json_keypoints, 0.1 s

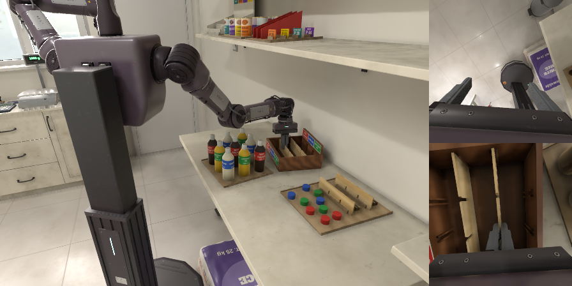R 496 -560 55, -16 -6 -99, -34 94 0, 3. L 433 299 439, 0 0 -100, 0 -100 0, 110. Base. Camera -744 -555 647, 87 25 -42, 26 -97 -4
{"right": {"points": [515.6, -553.4, 173.7, 500.4, -571.2, 55.5, 492.6, -549.8, 55.5]}, "left": {"points": [432.7, 298.7, 559.3, 432.6, 233.6, 439.4, 432.6, 363.6, 439.3]}, "base": [0.0, 0.0, 0.000]}

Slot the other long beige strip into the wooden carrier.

{"right": {"points": [517.3, -553.0, 173.0, 503.6, -577.6, 54.8, 490.5, -542.1, 55.0]}, "left": {"points": [433.1, 298.2, 559.3, 433.0, 233.1, 439.3, 433.2, 363.1, 439.3]}, "base": [0.1, 0.0, 0.000]}
